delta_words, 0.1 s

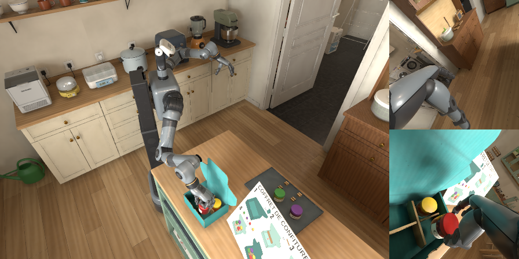R -5 1039 607, -9 98 -17, 90 1 -43, 31, tips 17 13 124, 26 75 125, 6 45 64, -14 43 56. L 181 869 1600, -1 100 0, -100 -1 6, 96, tips 17 13 121, 29 -106 124, 6 -107 125, -18 -107 121. Base. Camera 1162, -3 66 75, 100 5 0

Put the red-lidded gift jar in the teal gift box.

R down 31 tipaway 0 close 15t504525495i498476494m500500500r500500500 L right 0 tipaway 0t500500501i500500500m500500500r500500500 B500500500
